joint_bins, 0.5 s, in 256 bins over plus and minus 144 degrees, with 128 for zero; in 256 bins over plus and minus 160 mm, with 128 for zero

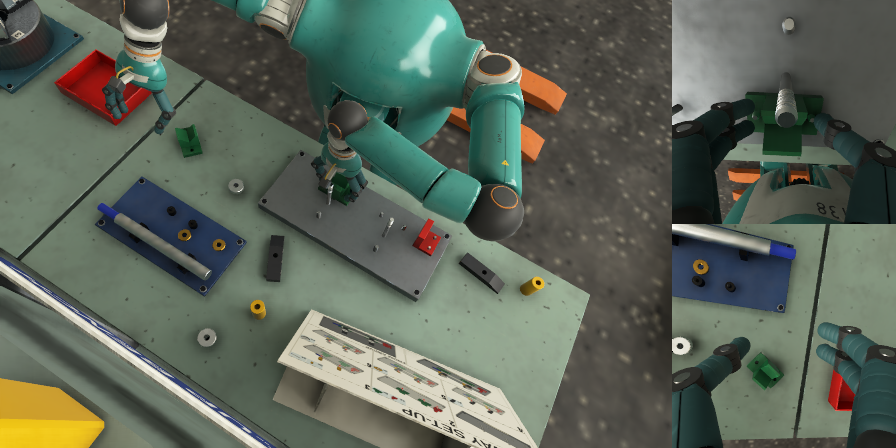R joints -7 104 56 125 95 -95 131, 399 -398 1040, 33 -17 -93, 1 -98 18, 64, tips 0 -42 145, 12 40 147, -12 40 147. L joints 116 40 -75 128 -83 86 12, 305 4 907, -1 1 -100, -18 -98 -1, 57, tips 0 38 145, 12 -36 146, -12 -37 146. Torso joints 408. Camera 803 106 1766, -43 -7 -90, -36 93 9

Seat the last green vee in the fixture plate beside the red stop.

128 128 128 128 128 128 128 130 128 128 128 128 128 128 128 128 128 135 138 136 131 137 132 126 115 128 128 128 128 128 128 128 128 128 128
